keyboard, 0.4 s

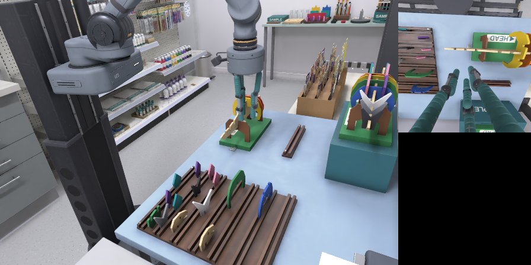R 107 381 761, 0 100 1, -24 -1 97, 28. Base. Camera 1342, -5 49 87, 100 9 0

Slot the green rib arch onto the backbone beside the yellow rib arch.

> a19 f14 s72 q16
